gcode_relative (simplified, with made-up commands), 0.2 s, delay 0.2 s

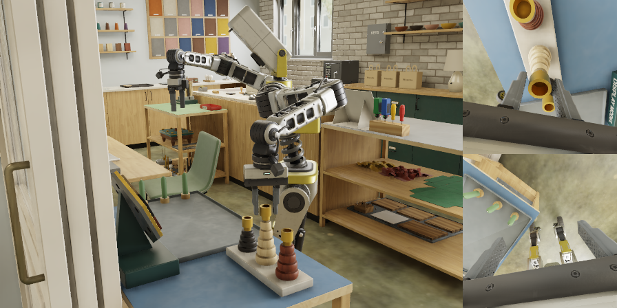R 465 -23 1183, 0 0 -100, 0 -100 0, 110. L 14 663 997, 0 0 -100, 97 26 0, 40. Base. Camera -127 1788 1417, 19 -95 -23, -98 -19 -3

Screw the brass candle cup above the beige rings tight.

T2 G91 G1 X0.0 Y0.0 Z0.0 A0.0 B0.0 C23.8 S40.0
